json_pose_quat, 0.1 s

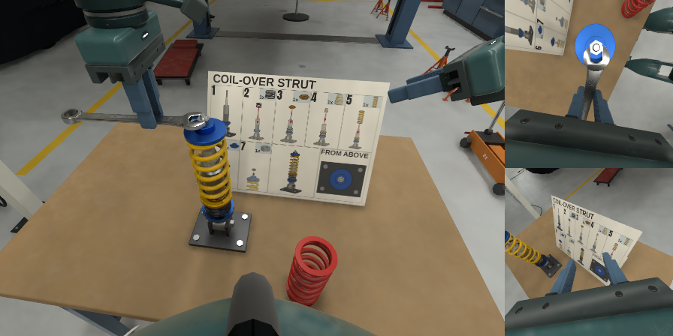R 480 -247 331, 60 49 -63, 64 -77 0, 50. L 420 149 321, -1 0 -100, -100 7 1, 18. Base. Head 0 45. Camera 111 0 520, 71 0 -71, 0 -100 0
{"right": {"position": [0.480, -0.247, 0.331], "rotation": [0.145, -0.850, -0.308, -0.403], "gripper": 0.050}, "left": {"position": [0.420, 0.149, 0.321], "rotation": [0.003, 0.683, -0.730, -0.002], "gripper": 0.018}, "base": [0.000, 0.000, 0.000], "head": [0.002, 0.785]}

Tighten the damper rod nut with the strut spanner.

{"left": {"position": [0.423, 0.148, 0.322], "rotation": [0.003, 0.663, -0.749, -0.003], "gripper": 0.000}}
